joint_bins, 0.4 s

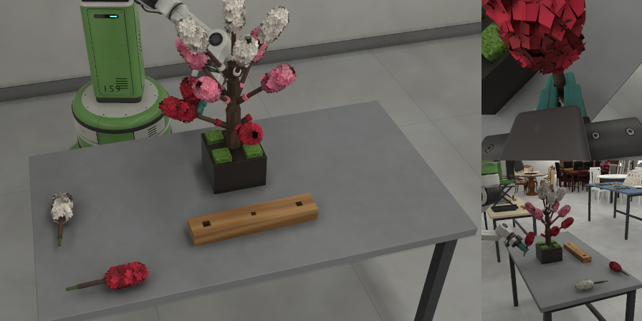R joints -147 52 109 86 -104 -65 92, 488 354 825, 70 -29 -65, -40 -92 -1, 12. Torso joints 478. Base. Camera 2178 473 2005, -77 1 -63, 0 100 1

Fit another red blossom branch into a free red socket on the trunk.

154 133 96 64 76 96 126 18 128 128 128 128
